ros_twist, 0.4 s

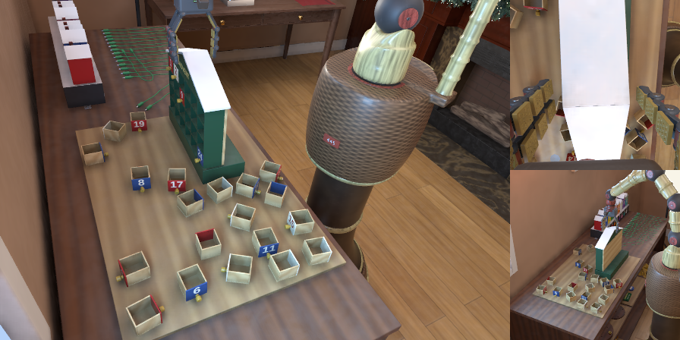R 483 -340 333, -1 1 -100, -94 34 1, 98. Camera 1095 444 778, -58 -48 -65, -70 70 11

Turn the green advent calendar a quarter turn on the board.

twist: {linear: {x: 0.000, y: 0.002, z: -0.033}, angular: {x: 0.00, y: 0.00, z: 0.00}}
gripper: {position: 0.098}
